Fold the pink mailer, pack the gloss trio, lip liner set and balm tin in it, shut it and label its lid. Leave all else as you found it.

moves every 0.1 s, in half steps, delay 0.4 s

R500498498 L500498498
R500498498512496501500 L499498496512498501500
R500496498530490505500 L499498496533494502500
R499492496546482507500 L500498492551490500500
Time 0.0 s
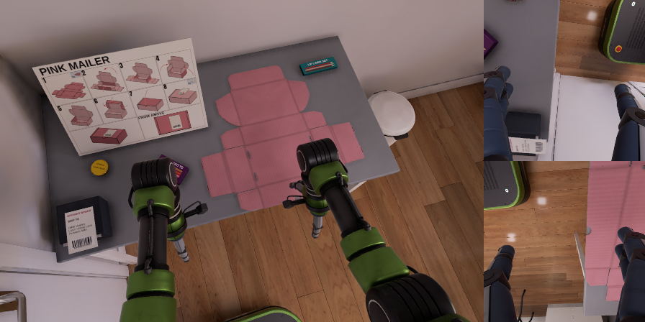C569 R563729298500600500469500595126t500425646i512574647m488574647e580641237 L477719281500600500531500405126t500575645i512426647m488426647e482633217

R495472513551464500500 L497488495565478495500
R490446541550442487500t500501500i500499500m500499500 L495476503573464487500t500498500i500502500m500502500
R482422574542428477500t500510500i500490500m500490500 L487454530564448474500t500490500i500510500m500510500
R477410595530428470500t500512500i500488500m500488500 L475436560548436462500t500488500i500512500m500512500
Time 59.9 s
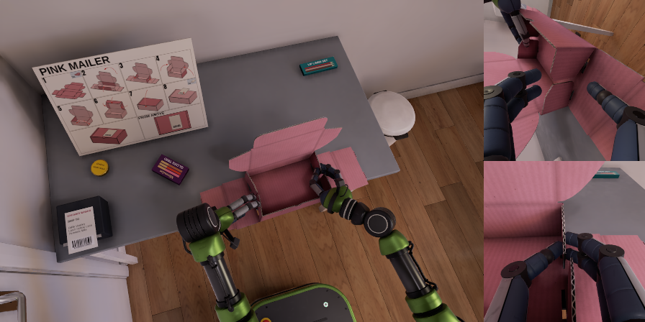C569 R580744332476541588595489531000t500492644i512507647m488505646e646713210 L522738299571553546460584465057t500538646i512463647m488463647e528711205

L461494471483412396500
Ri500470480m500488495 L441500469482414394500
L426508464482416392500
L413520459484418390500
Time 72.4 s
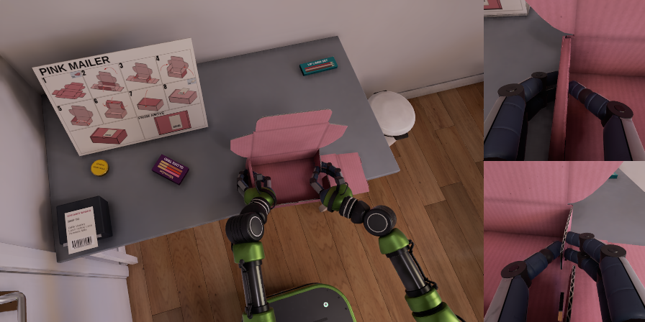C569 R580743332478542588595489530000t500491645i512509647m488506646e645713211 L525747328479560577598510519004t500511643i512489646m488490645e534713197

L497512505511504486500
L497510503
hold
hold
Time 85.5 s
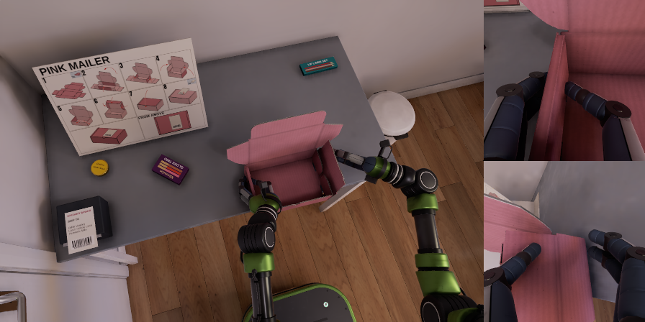C569 R590732341425544550557581515060t500461645i512538647m488538647e642713231 L526748323467557575594514530002t500507641i512486647m488488646e536713190

hold
Rt500497501
hold
R496500499t500497501i500501500m500501500
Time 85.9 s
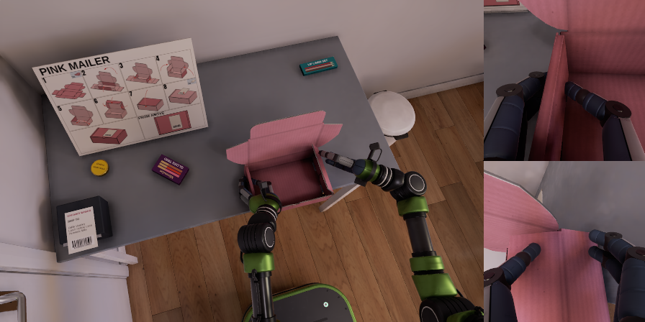C569 R583733340424543550555582514061t500461645i512539647m488539647e641713229 L526748323467557575594514530002t500507641i512485647m488488646e536713190

R482508496502498492500t500497500
R469514491506498483500t500502500i500498500m500498500
R461520490509498465500t500506499i500495499m500495499
R465520491515498450500t500514498i500490499m500490499
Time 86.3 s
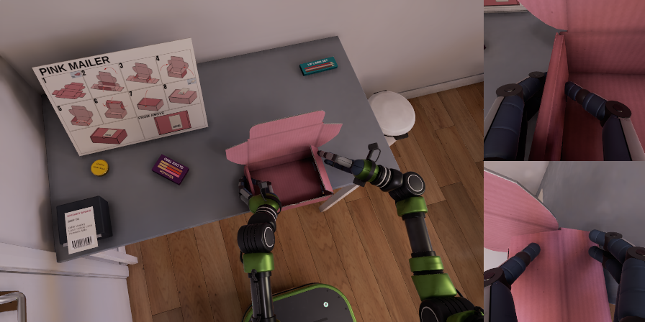C569 R583733339424542550555582514062t500460646i512539647m488539647e641713229 L526748323468557576594514530002t500507641i512485647m488488646e536713190

R475520493518500436500t500522495i500483497m500483497
R481520494521500431500t500524493i500481496m500480496
R485522495520502433500t500514496i500489497m500485497
R487524495520502437500t500502500i500499500m500491499
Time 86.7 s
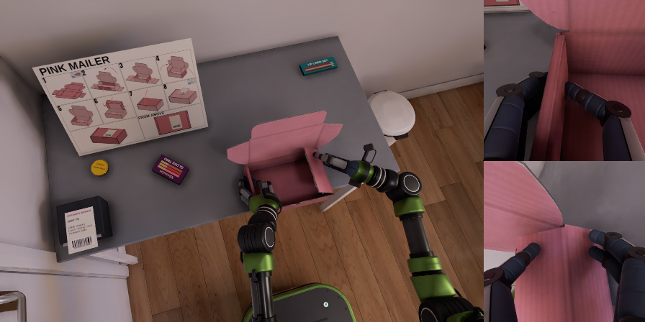C569 R579735339427547550561578516059t500461646i512537647m488537647e641713229 L526748323467557575594514530002t500507641i512486647m488488646e536713190

R491524496516502444500t500496502i500504502m500496500
R493524496515502450500t500504500i500494500m500489499
R495522497513502458500m500490499
R497520497514500464500t500508498i500491498 Li500516494m500520491
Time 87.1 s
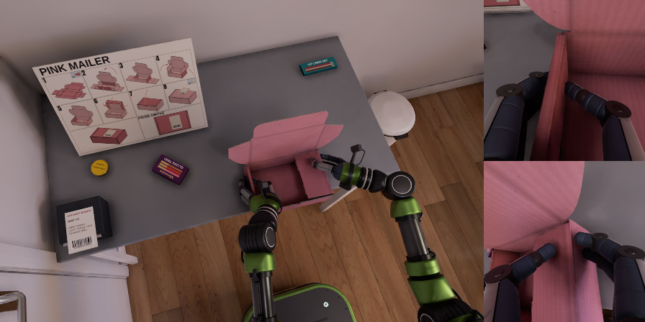C569 R577738338448564556584549523026t500482641i512520643m488528645e640713227 L526748323467557575594515531002t500507641i512486647m488488646e536713190

R497520497511500468500t500508498i500490498m500491499
R497522497511500470500t500508498i500489497m500491499
R497522497511500470500t500508498i500488497m500491499
R497522497510500473500t500508498i500486496m500490498
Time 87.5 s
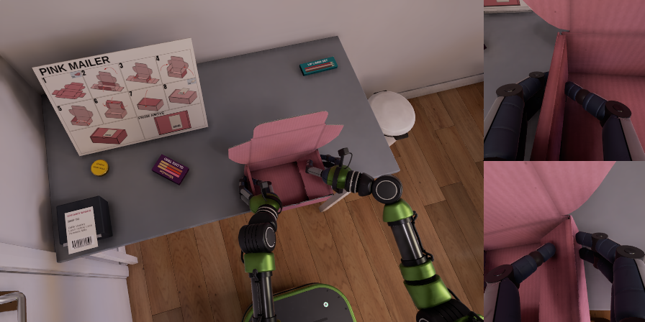C569 R576741338468570564595520525025t500481642i512521645m488524645e639713226 L526748323467557575594515531002t500507641i512486647m488488646e536713190

R500520498505498487500i500485496m500490498
R504518499498500502500t500507498i500483495m500489497
R508520500493498513500t500508497i500482494
R510520502492500519500t500510497i500482494m500489497
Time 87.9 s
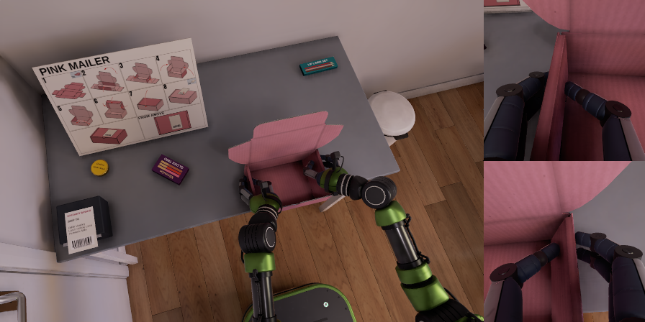C569 R577743338481570569597501526016t500487641i512519645m488520645e639713226 L526748323467557575594515531002t500507641i512486647m488488646e536713190

R512522502492500521500t500511496m500489497
R512524502492500521500t500513495i500486496m500486495
R510522502492500519500
R508520502493500515500t500516493i500487495m500485494
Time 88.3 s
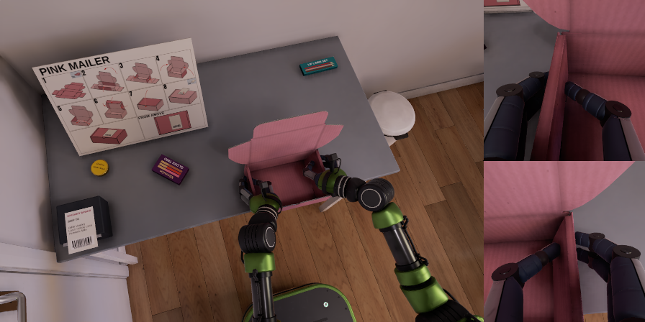C569 R577743338483568571597498526013t500488641i512518645m488518645e639713225 L526748323467557575594515531002t500507641i512486647m488488646e536713190

R508520502493500515500
R506518501493500513500t500518492i500487495m500485494
R506518501493500513500
R506516501493500513500
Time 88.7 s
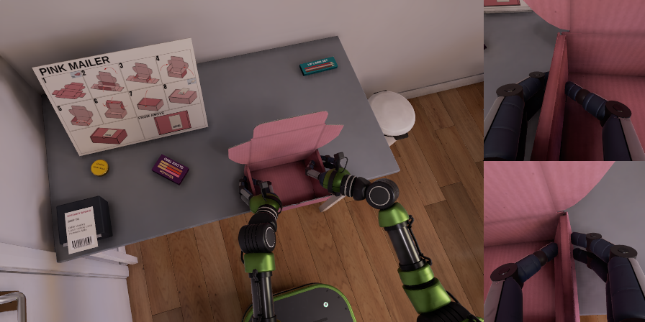C569 R578743338474568569596510526013t500485642i512514644m488516645e640713225 L526748323467557575594514531002t500507641i512486647m488488646e536713190

hold
hold
hold
R502516500496502501500
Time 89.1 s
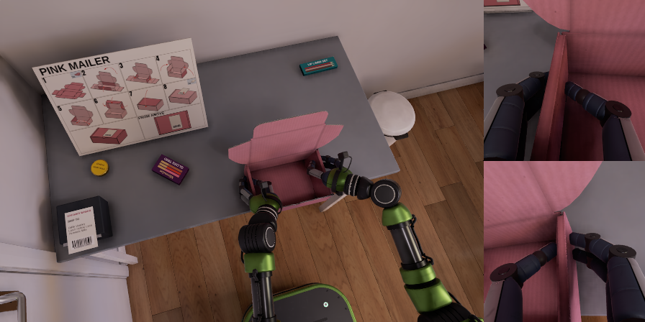C569 R578743338469567567595518526012t500485642i512513644m488515644e640713224 L526748323467557575594514531002t500507641i512486647m488488646e536713190

hold
hold
Lt500481489i500515495
R504512501497500503500
R504508501495500505500
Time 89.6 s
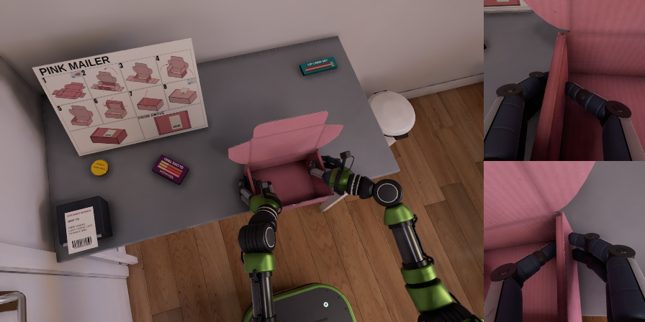C569 R578744338466567566594522526012t500485642i512512644m488515644e640713224 L526748323467557575594514531002t500507641i512486647m488488646e536713190

R506504501494500509500
R506500501494502511500
R506498501496502511500
R506498501
hold
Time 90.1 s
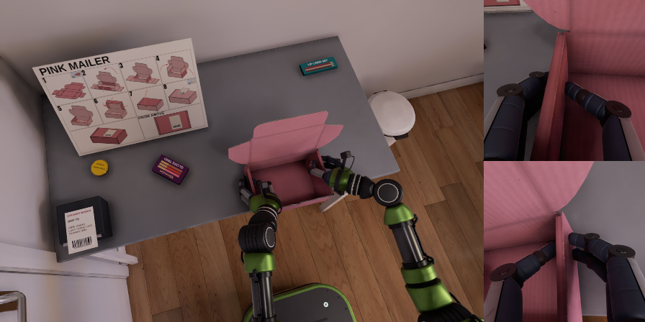C569 R578743338465567566594523526012t500485642i512512644m488515644e640713224 L526748323467557575594514531002t500507641i512486647m488488646e536713190

R504498501
hold
Rt500520491i500491497m500485495
hold
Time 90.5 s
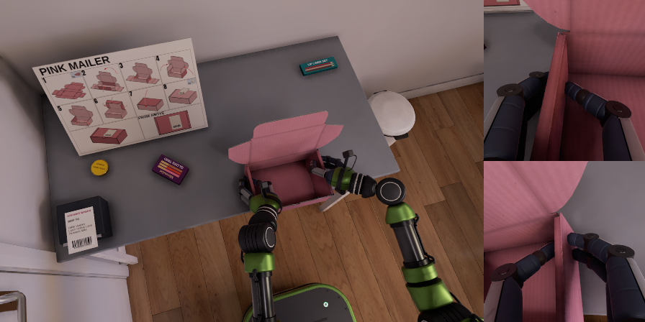C569 R579743338462567564593528525012t500484643i512511643m488515644e640713224 L526748323467557575594514531002t500507641i512486647m488488646e536713190

hold
R506498501498502508500
R506498501497502516500
R508498502493502521500
R509498504493502523500
R509496504493502523500
R509496504495502523500
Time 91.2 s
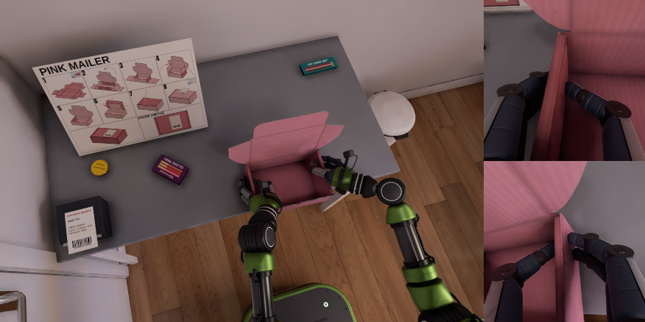C569 R579743338462566564592529525012t500484643i512511644m488516645e640713224 L526748323467557575594514530002t500507641i512486647m488488646e536713190

R507496504496502518500
R505496503498502512500t500522489i500494498m500484494
hold
hold
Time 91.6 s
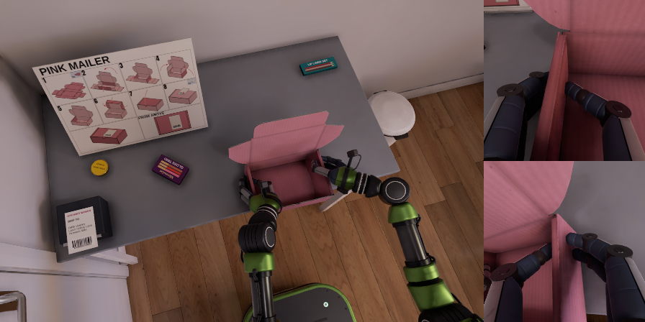C569 R579743338455564562589539524013t500483644i512510644m488516645e641713224 L526748323467557575594514530002t500507641i512486647m488488646e536713190

hold
R504498501t500512495i500498499m500491497
R502498498t500499500i500499500m500499500
R500498498i500501500m500501500
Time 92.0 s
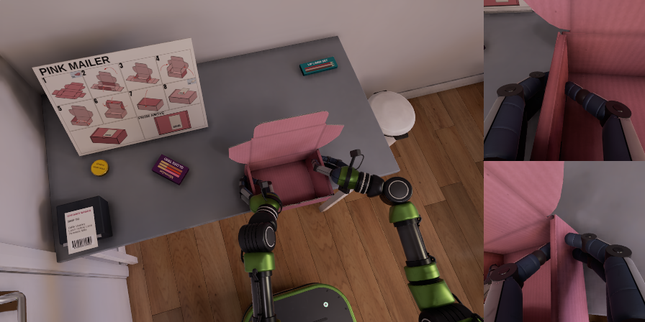C569 R580743339451562561586545523013t500483644i512509644m488517645e641713224 L526748323467557575594514530002t500507641i512486648m488488646e536713190

R498500498500502500500t500501500i500500499m500501500
R495506497501500486500i500500499m500499500
R488512498505500468500i500499500m500499500
R484516497506498452500t500499500i500505503m500502501
R482520498507498446500t500502499i500503502m500499500
R486520499506500450500t500506498i500497499m500496499
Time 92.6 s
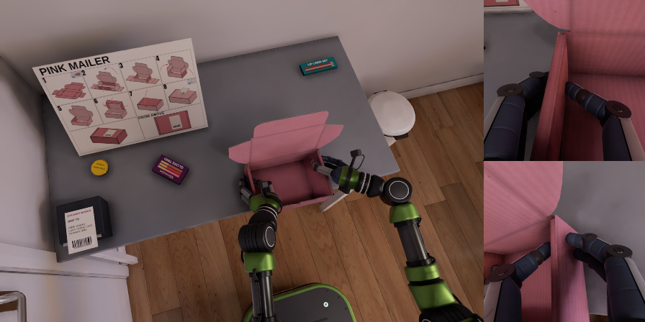C569 R580743339451562561586546522018t500479645i512510644m488518645e641713224 L526748323467557575594514530002t500507641i512486648m488488646e536713190

R490518500507500457500t500508498i500492497m500494499
R494518499506500460500t500508498i500489496m500493498
R495522497505500464500t500509497i500487495m500492497
R498522498t500517493i500481492m500487495 Lt500480488i500514495m500521490
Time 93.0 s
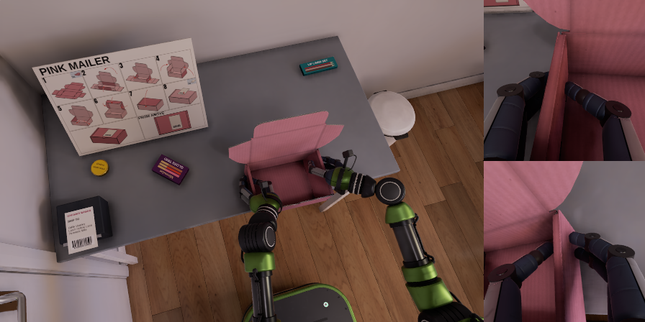C569 R578745338465569563593526524022t500479645i512515646m488520646e640713225 L526748323467557575594514530002t500507641i512486648m488488646e536713190

R502520498498498489500t500521491i500477490m500485494
R504520499496498499500i500476489
R506520499495498503500t500521490i500480492m500484494
R508520500495500505500
